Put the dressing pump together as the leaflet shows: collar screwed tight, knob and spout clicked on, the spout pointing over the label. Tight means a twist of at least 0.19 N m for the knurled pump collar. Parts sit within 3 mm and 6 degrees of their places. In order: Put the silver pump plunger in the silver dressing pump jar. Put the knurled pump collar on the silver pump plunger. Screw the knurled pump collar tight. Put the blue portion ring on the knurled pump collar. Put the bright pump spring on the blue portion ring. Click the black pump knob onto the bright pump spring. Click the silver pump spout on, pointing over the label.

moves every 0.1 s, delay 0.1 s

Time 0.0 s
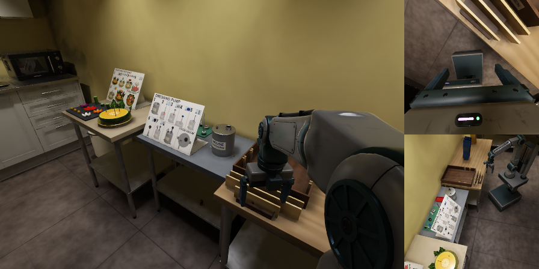C529 R545611351500600501599500510110e536526267

hold
R500498500
R500493500e500493500
R500486500e500486500
R500480500e500480500
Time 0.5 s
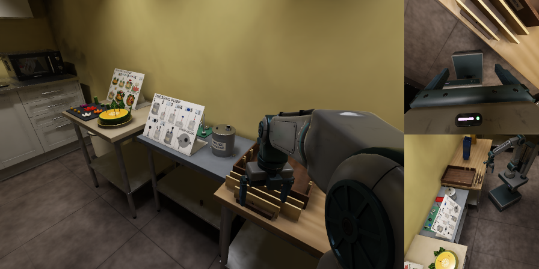C529 R545611351500600501599500511110e536527267

R500476500e500479499
R500474500e500478499
R500476500e500478499
R500478500e500478500
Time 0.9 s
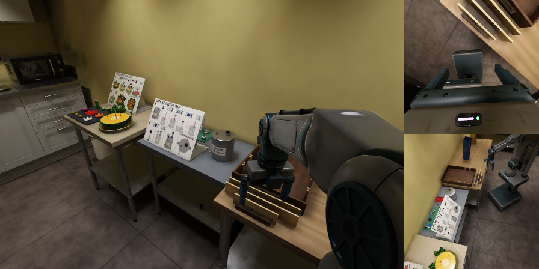C529 R544609351500600501599500511110e535526267

R501479500e500478500
R501478500e500478500
R500478500e500478500
R500478500e500478500
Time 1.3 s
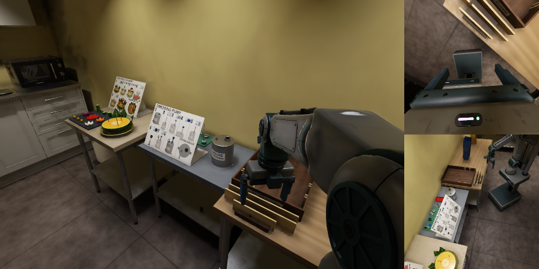C529 R545609351500600501599500511110e535527267

R500478500e500478500
R500478500e500478500
R500479500e500478500
R500479500e500478500
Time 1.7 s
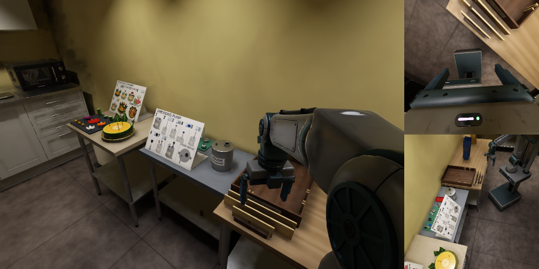C529 R545609351500600501599500511110e535527266

R500481500e500478501
R500486500e500480502
Re500488502
hold
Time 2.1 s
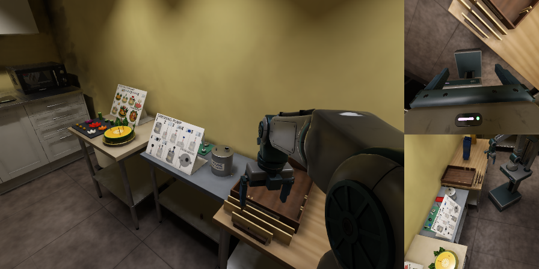C529 R545611351500600501599500511110e536526267

hold
R500498500
hold
hold
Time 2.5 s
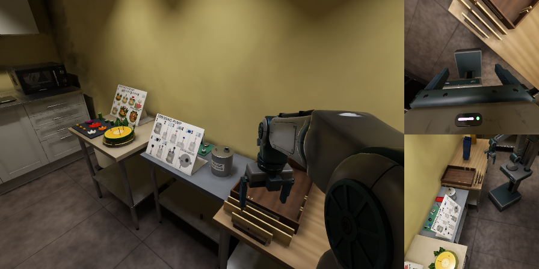C529 R545611351500600501599500510110e536526267

B502500503
B506500510
B511500519
B516500528
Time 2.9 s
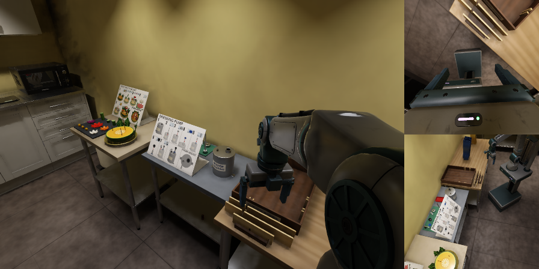C529 R545611351500600501599500511110e535526267

R499500501 B521501536
B525501544
B530501551
B534502556
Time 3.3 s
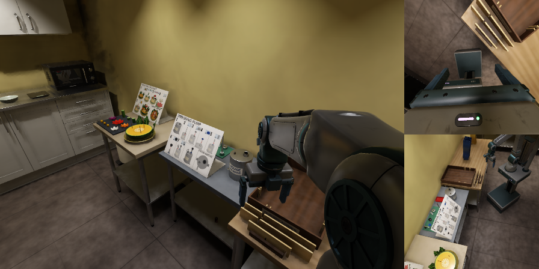C529 R544611351500600501599500511110e536526266

B538502564
B541503569
R499500500 B544503573
B546503578
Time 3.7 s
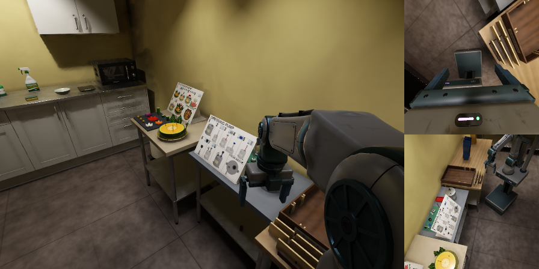C529 R544611351500600501599500511110e536526265

B548504580
B550504584
B552504586
B552504586
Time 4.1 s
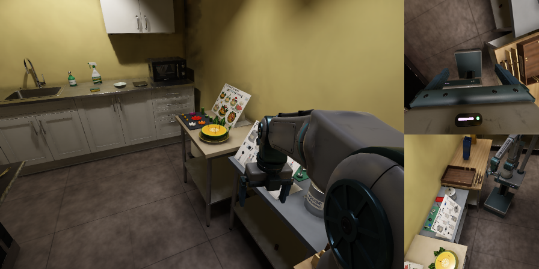C529 R544611351500600501599500511110e535526267

B552505587
B551505586
B550504583
B549504579
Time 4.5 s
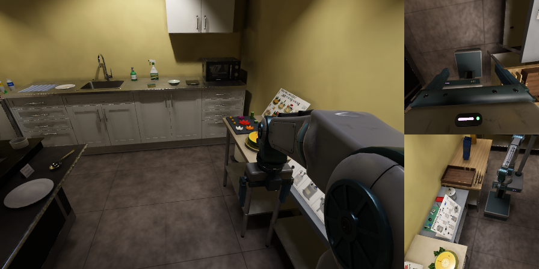C529 R544611351500600501599500511110e536526265

B547504577
B545504574
B542503568
B539503563
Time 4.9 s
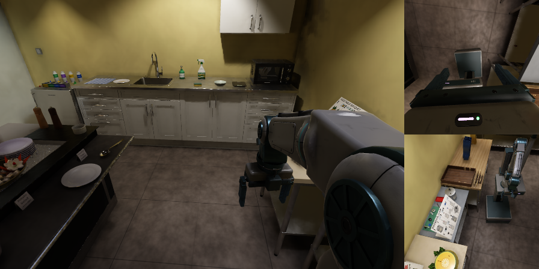C529 R544611351500600501599500511110e536526265

B535503557
B531502551
B526502542
R501500499 B522502535
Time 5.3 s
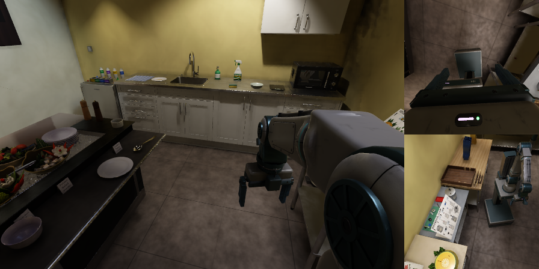C529 R544611351500600501599500511110e536526266

B517501529
B512501520
B507501512
R501499499
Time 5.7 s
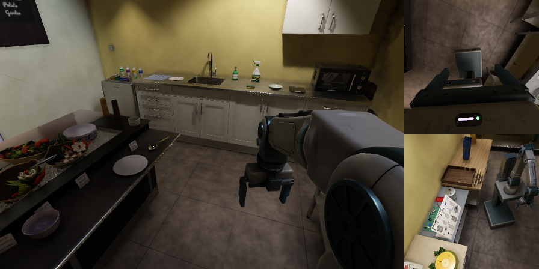C529 R544611351500600501599500510110e536526267

B502501499
B504501493
B508501486
B512501477
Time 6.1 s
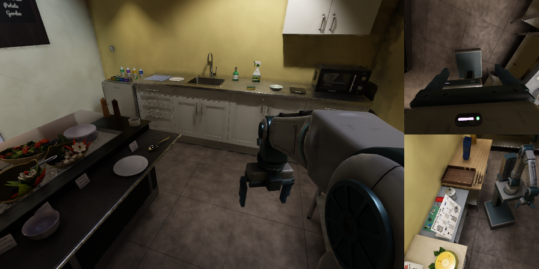C529 R544611351500600501599500510110e536526267

R501500501 B515501469
B518500462
B521500455
B524500449
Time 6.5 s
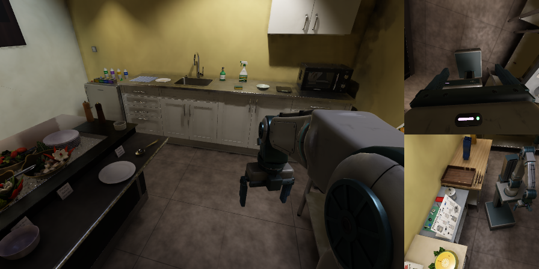C529 R545611351500600501599500511110e535526266

B526499442
R501500500 B529499435
B532498429
B534498425
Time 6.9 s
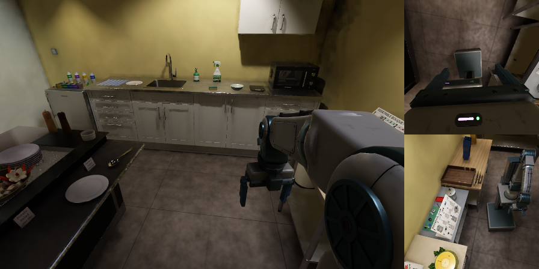C529 R545611351500600501599500511110e535526266

B536497420
B539496418
B541496415
B543496414
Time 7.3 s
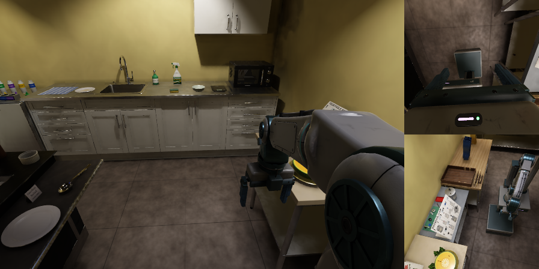C529 R545611351500600501599500510110e536526267

B544495412
B545495409
B546494409
B547494410
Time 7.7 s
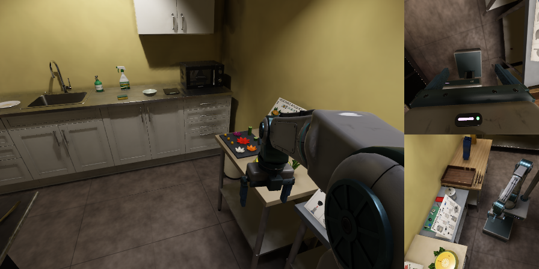C529 R545611351500600501599500510110e535526265

R501500500 B548494410
B548494412
B548494412
B548494413
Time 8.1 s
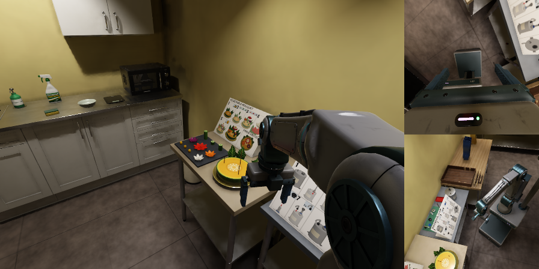C529 R545611351500600501599500510110e535526265

B548494414
B547495416
B546495417
B545495418
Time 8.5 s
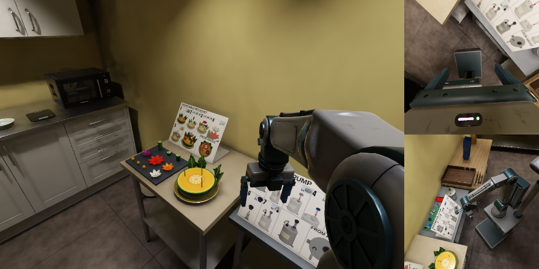C529 R545611351500600501599500510110e535526265

B544495419
B542495423
B541495427
R500500499 B539496430
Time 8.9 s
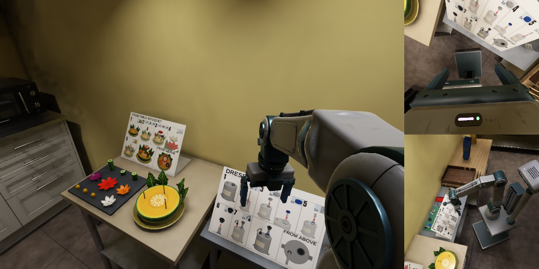C529 R545611351500600501599500510110e536526267

B537496436
B535496440
B533497445
B531497451
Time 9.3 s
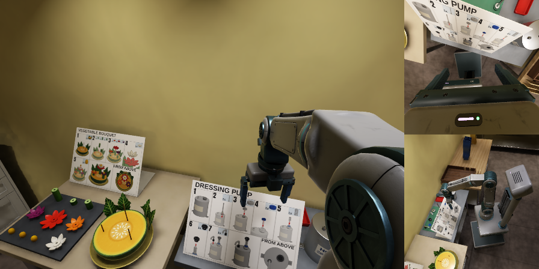C529 R545611351500600501599500510110e535526265

B528498456
R500500500 B525498460
B522498467
B519499471
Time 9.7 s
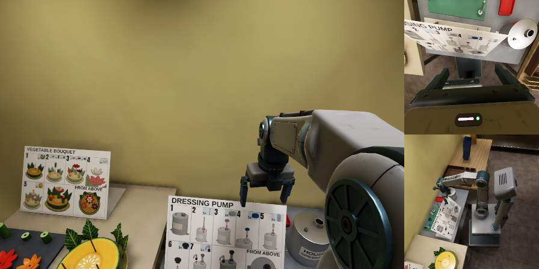C529 R545611351500600501599500510110e536526267

B517499476
R499499499 B514499479
B511499482
R499500500 B507499488
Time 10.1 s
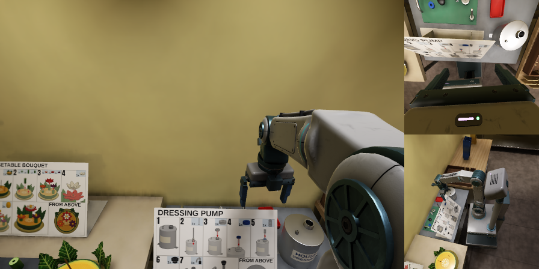C529 R545611350500600501599500510110e535526266

B504499493
hold
hold
hold
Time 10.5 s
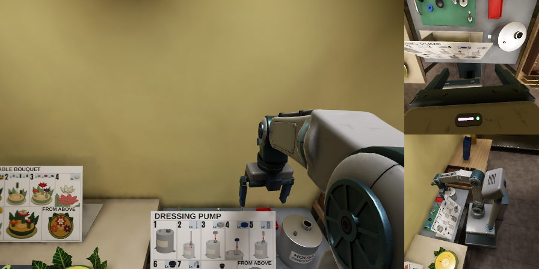C529 R544611351500600501599500511110e536526267

hold
R500506515500496500500 B500500500
R500513530500492500500
R500522541499487500500
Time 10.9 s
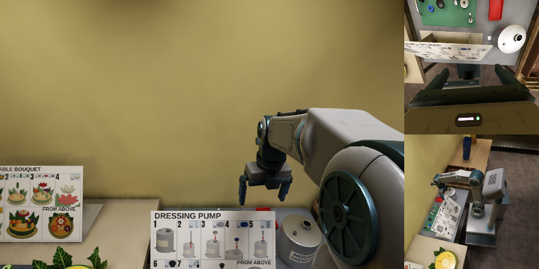C529 R545613357500600501599500516110e536526274

R500526542500482500500
R500530540500476500500
R500534538500471500460
R500538536500468500460
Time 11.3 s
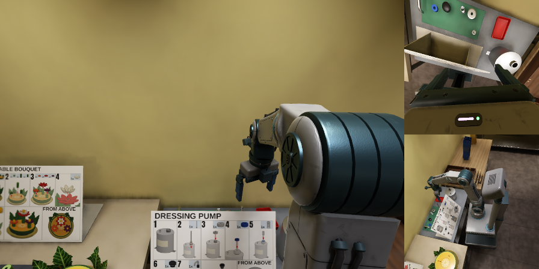C529 R545626373500600499588500547105e536530294

R500540533501468500460
R500542530501471500466
R500544526501474500500
R500542521500480500500
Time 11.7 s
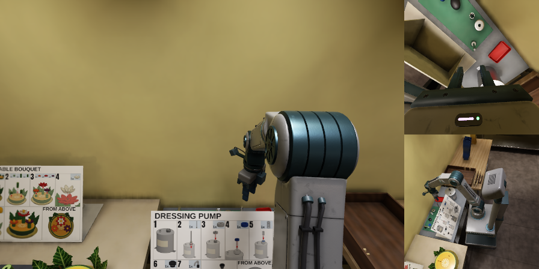C529 R545641385500600500565500576040e538536308

R500536517500487500500
R500527512501492500500
R500519507501495500500
R500509503
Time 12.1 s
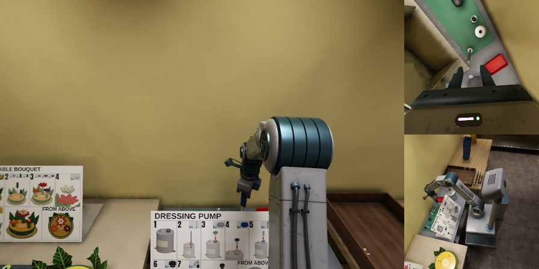C529 R545655391500600500550500587040e540545321

R500503501
hold
hold
R495509497
R490519495
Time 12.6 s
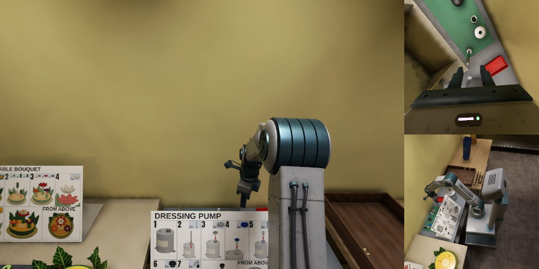C529 R545656392500600500549500587040e540545321

R491528496
R496531499
R500529500
R500524500
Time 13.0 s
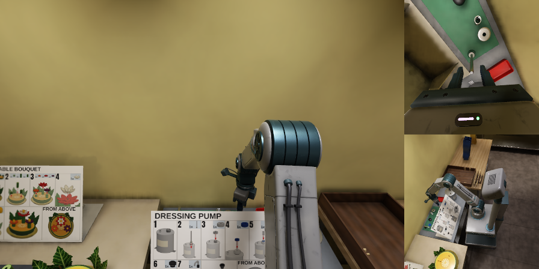C529 R542668390500600500549500587040e539550327

R500513499
R500505499
hold
R500500500500500500460
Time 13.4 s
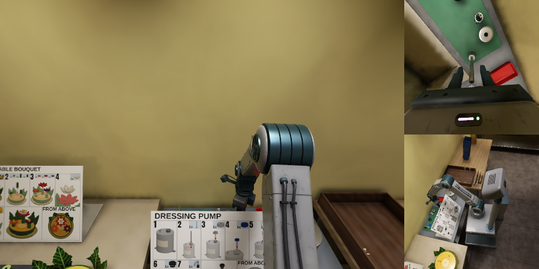C529 R542673390500600500550500587040e539551329

hold
hold
hold
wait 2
R500487500
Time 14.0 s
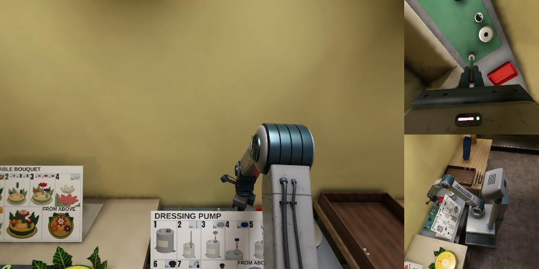C529 R542673390500600500550500587009e539551329

R502474499
R508463497500501500500
R515460495500502500500
R524459493500503500500
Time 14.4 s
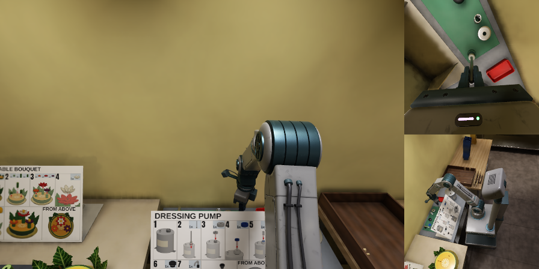C529 R544662390500600500550500586009e540545322

R531461490500504500500
R536464488500505500500
R539467487500506500500
R541469486500507500500
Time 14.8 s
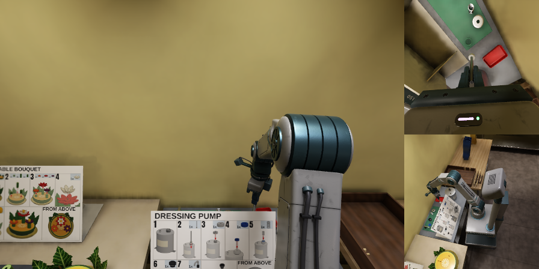C529 R555648386500600500555500584009e543540314

R542471486500508500500
R543474486500508500500
R544476486500507500500
R545478485500506500500
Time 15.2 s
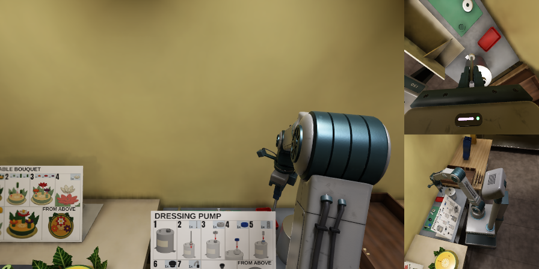C529 R574635379500600500564500577009e549536305

R545480485499505500500
R542486485499504500500
R537490488500503500500
R528494490
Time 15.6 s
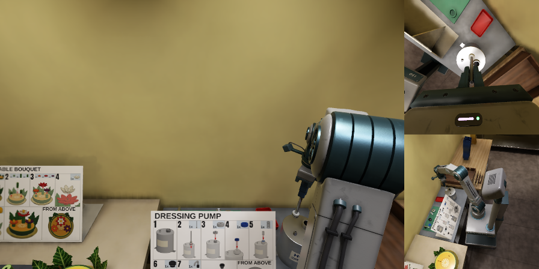C529 R590628374500600500569500572009e552535302

R519497493
R510499497
hold
hold
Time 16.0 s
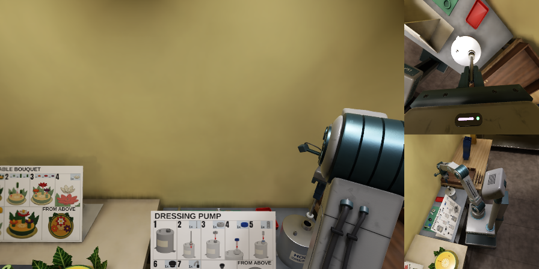C529 R599626371500600500570500572009e555536302

hold
R499503499499501499500
R499507499
R499510499499500499500
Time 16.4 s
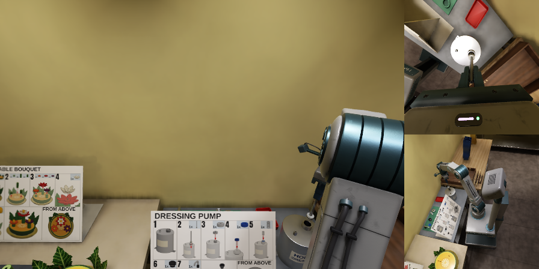C529 R599627370501600499570500571009e555536302

R499510499
R499510500499500499500
R499509500
R500508500
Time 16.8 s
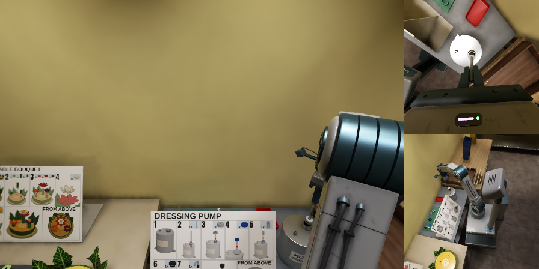C529 R599631370502600498570500571009e555537304

R501509499
R501514499
R500521500
R500526500
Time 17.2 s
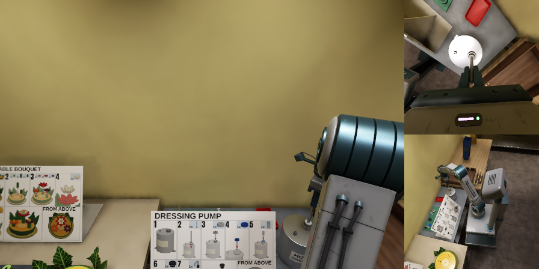C529 R599636370502600498570500571009e556538305

R500527500
R500528499
R500526499
R500522499
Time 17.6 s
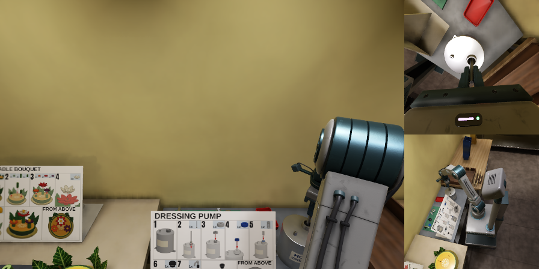C529 R599648370502600498570500571009e558540309

R500515500
R500508500
hold
hold
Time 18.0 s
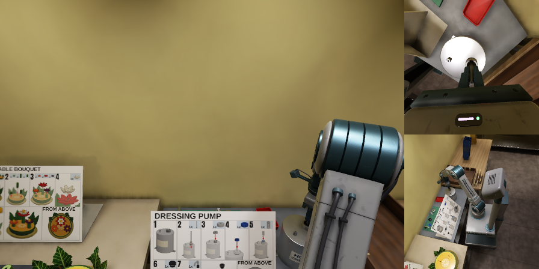C529 R599654370502600498570500571009e560543312

R500500500500500500540
R500500500500500500540
R500500500500500500540
R499500500500500500521
hold
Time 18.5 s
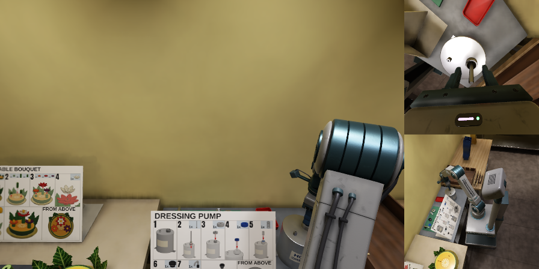C529 R599654370502600498570500571049e560543312

R500499500
R499500501
R490501506
R479504513
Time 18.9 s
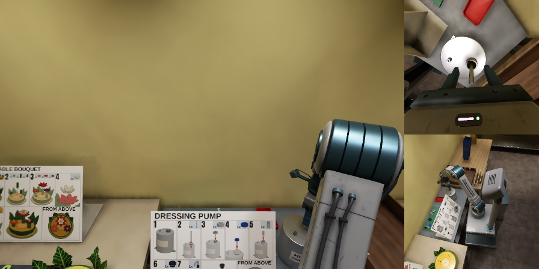C529 R599654370502600498570500571060e560543312

R468510520
R461517524
R458522525
R458523525
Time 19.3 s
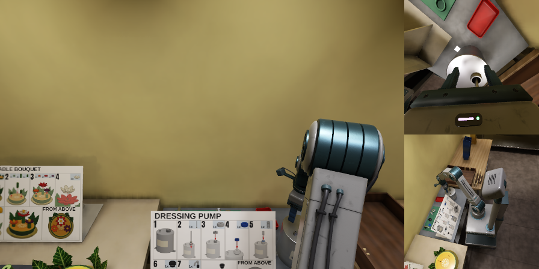C529 R587658378501600498570500571060e556544317

R459524525
R459525525501500500500
R458525526e480517524
R458524526501500501500e479519524
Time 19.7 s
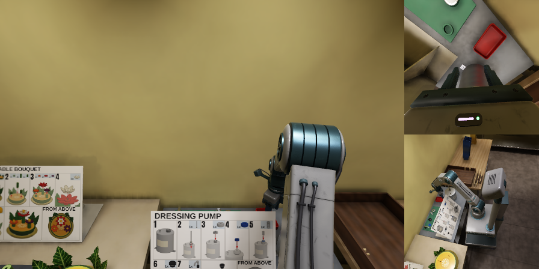C529 R570668388501600498570500571060e549550327

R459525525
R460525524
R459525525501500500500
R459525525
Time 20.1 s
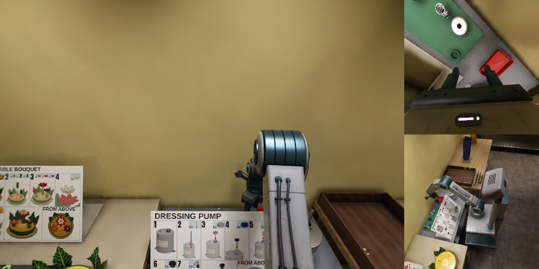C529 R552678399501600499571500571060e541559337

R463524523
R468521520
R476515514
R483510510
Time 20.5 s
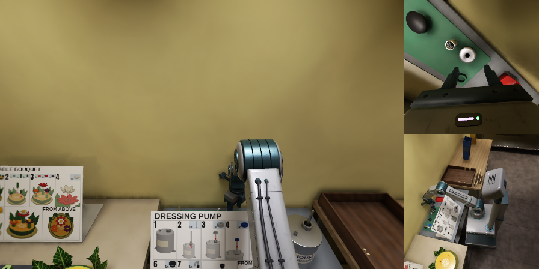C529 R537688408501600499571500571060e533570344

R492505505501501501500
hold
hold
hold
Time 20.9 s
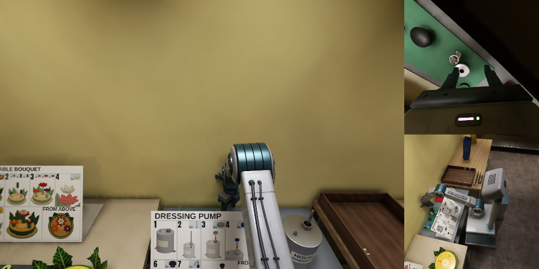C529 R532691411500600500571500570060e531573346

hold
R496499490500496500500
R492499481500492500500
R490498476500489500500
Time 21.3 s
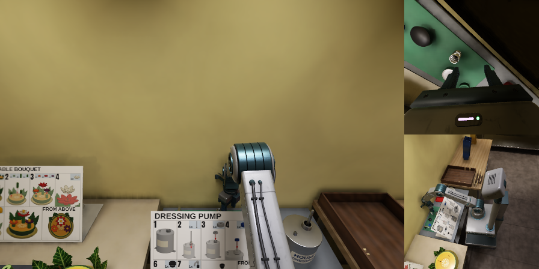C529 R531691408500600500569500573060e530570345

R490499477500487500500
R491499478500487500500
R492499479500489500500
R493499482500492500500
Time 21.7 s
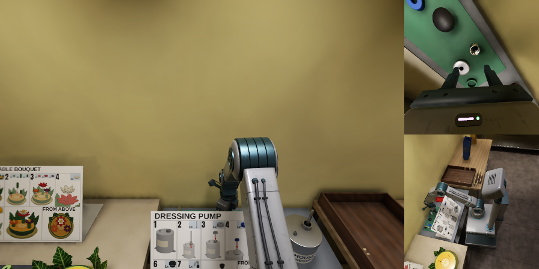C529 R527690399500600500555500584060e530565341

R495499487500495500500
R497500493
hold
hold
